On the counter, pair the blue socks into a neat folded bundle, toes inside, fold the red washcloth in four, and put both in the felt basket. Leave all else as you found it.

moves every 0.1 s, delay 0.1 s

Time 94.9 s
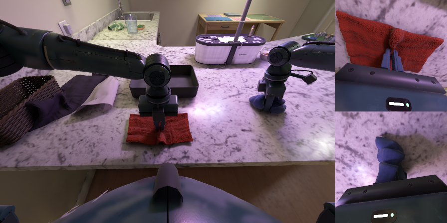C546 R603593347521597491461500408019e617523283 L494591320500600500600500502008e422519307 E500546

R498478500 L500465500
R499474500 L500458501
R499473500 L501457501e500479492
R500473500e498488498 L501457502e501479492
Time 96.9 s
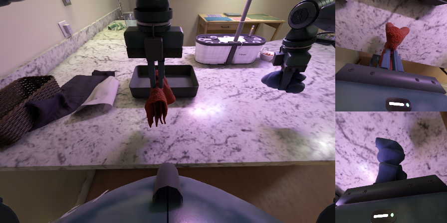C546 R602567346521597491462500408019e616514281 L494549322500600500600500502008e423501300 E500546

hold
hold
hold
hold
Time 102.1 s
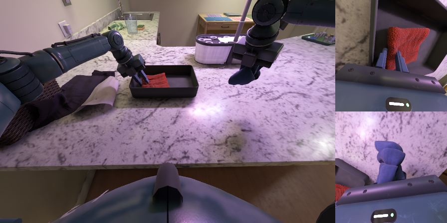C546 R570561352521595522572500430018e609509285 L473588384540590515591459500023e417537308 E500546

L497475499
R499500500 L497462498e500480500
R495501503500499500500 L496451495e497473496
R488501507500497500500 L493448488499500502500
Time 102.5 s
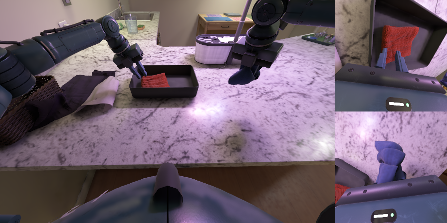C546 R569561352521595522572500430018e609509285 L472575383540590515591459499023e416532308 E500546

R474502517501488499500 L484458472497500507500
R460502526502478499500 L476472458496500511500
R450503531502474499500e469500524 L470483449495500513500
R448504533503474499500e465501524 L469489446495500514500
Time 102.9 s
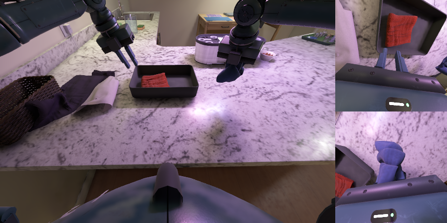C546 R557562360517595527585500447018e602509291 L465559370530595512595469501023e409521303 E500546

R447504533503474499500e463505523 L469491445495500514500e469484475
R447505533502474500500e462508522 L469491445494500514500e473486474
R447506533502473500500 L469490446494500514500e477488476
R449510532503474499500 L471491451494500513500e481492479
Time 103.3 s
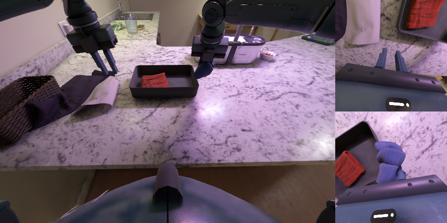C546 R534564374506594534598500482018e586510302 L452554347511599505599489503023e396515292 E500546

R457520527503482499500 L480494464496500509500e486495484
R468529521502492500500 L489497478497500504500
R479536516 L495499490
R487538512
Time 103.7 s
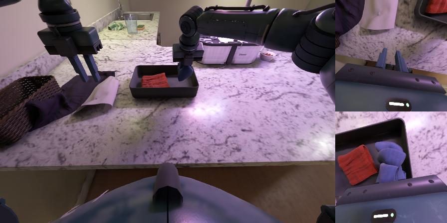C546 R518574385499593537600500503017e571518309 L444552334500600500600500503023e389513285 E500546

R493535508
R497531505
R499523503500499500500
R500516502
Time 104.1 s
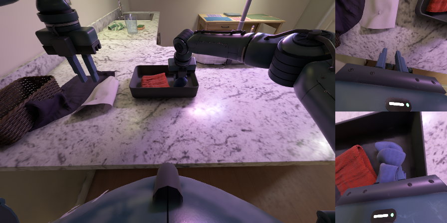C546 R515588388499593537600500503017e565527311 L444552333500600500600500503023e389513285 E500546

hold
R500502500
R500501500
hold
hold
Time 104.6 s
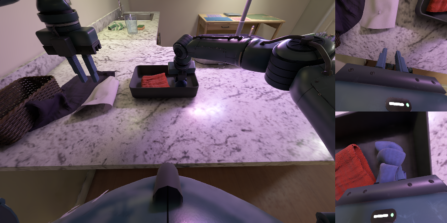C546 R515591388499593538600500503017e565529312 L444552333500600500600500503023e389513285 E500546

R500500500500500500540
R500500500500500500540
R500499500500500500540
R500499500500500500540
R500498500500500500539
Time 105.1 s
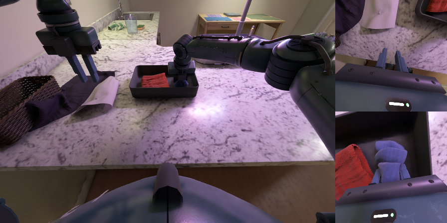C546 R515591388499593537600499503039e565529312 L444552333500600500600500503023e389513285 E500546

R500498500
R500498501
R500498500
R500495499
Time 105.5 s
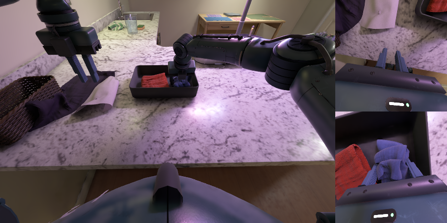C546 R515590388499593537600499503075e564529312 L444552333500600500600500503023e389513285 E500546

R500491498e501492499
R500484497e502488498
R500478496e504487497
R500470496e503485497
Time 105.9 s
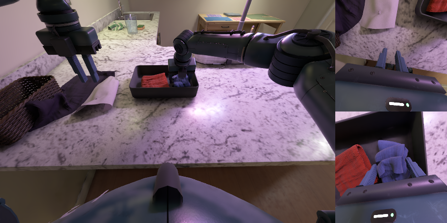C546 R515586387499593537600499503078e565526311 L444552333500600500600500503023e389513285 E500546

R500466497e501483496
R500469499
R500478500
R500489500
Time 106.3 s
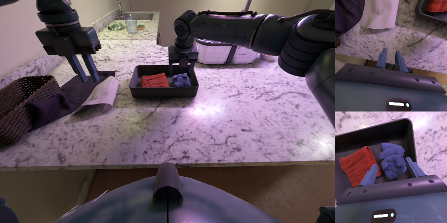C546 R515573386499593538600500503078e566520310 L444552333500600500600500503023e389513285 E500546

hold
hold
hold
R500502501500500500460
R500504502500500500460
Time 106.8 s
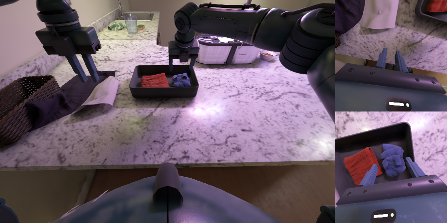C546 R515570386499593537600499503078e565519310 L444552333500600500600500503023e389513285 E500546

R500507503500500500460
R500508504500500500460
R500509503500500500466
R500510502
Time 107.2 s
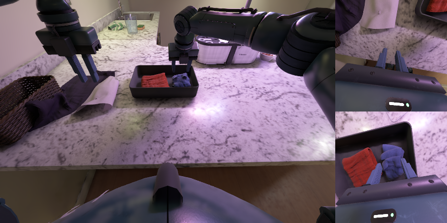C546 R515573387499593537600500503048e565520310 L444552333500600500600500503023e389513285 E500546

R500514503
R500519503
R500525502
R500528502
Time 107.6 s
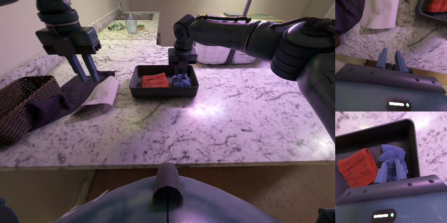C546 R515579388499593537600500503023e564524311 L444552333500600500600500503023e389513285 E500546

R500524502e498509501
R500517502
R500510500
hold
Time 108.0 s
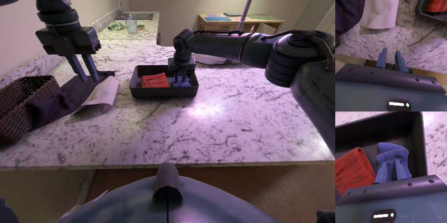C546 R515587389499593538600500503023e563527312 L444552333500600500600500503023e389513285 E500546

hold
hold
R500497497
R501485493
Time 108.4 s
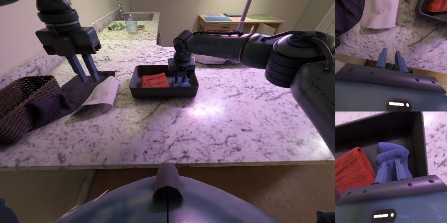C546 R515587389499592538600500503023e564528312 L444552333500600500600500503023e389513285 E500546

R501467487
R503451480
R507449470498501500500e522466488
R514456461495501500500e528468485
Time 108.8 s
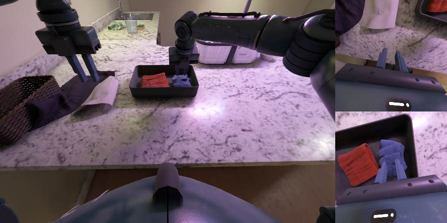C546 R516572382499593538600500503023e568520310 L444552333500600500600500503023e389513285 E500546

R519466452492500500500e534474483
R523474447491500500500e537481481
R525479445491500500500e537484480
R524481447491500500500e534487479
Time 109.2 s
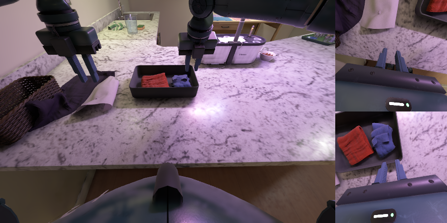C546 R524558362499596528600500503023e582509303 L444552333500600500600500503023e389513285 E500546

R518484459493500500500
R512490472494501500500
R506495486
hold
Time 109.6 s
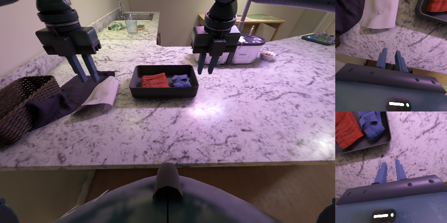C546 R531552347499598520600500503023e593505295 L444552333500600500600500503023e389513285 E500546

R500500499
hold
hold
hold
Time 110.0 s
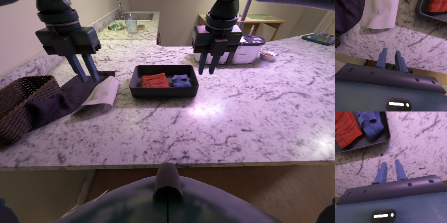C546 R531552346499598519600500503023e594505295 L444552333500600500600500503023e389513285 E500546

hold
hold
hold
hold
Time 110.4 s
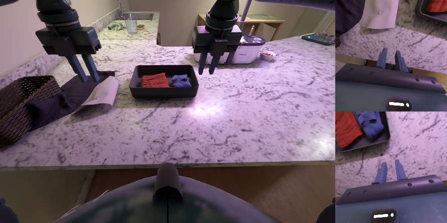C546 R531552346499598519600500503023e594505295 L444552333500600500600500503023e389513285 E500546

done
